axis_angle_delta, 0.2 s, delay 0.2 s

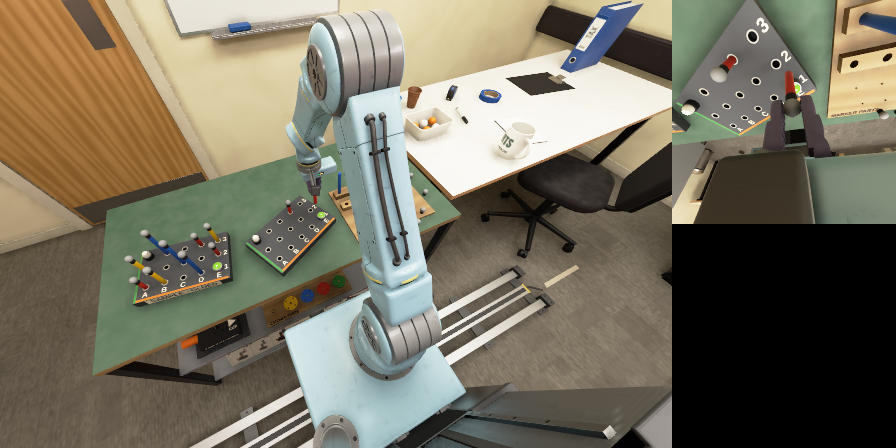R 522 -8 139, 1 0 -100, 1 -100 0, 17. Camera 5 154 698, 52 -25 -81, -43 -90 0

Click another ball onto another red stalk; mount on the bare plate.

position: 0.4 2.0 -1.9; rotation: 0.94 -0.01 -0.34 0.2; gripper: 0.0
